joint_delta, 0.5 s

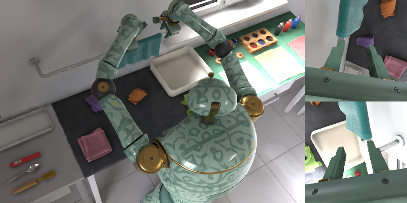R joints 103 20 -58 72 120 -140 8, 608 -150 442, 38 0 -92, 92 -1 38, 39. L joints 117 13 -83 66 127 -119 2, 598 75 441, 35 0 -94, -94 1 -35, 40. Torso joints 348. Base. Camera -288 493 1451, 46 -32 -83, -49 -87 6

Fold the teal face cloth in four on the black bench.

R470438535362386552375500 L453430521334416545376500 B500500500
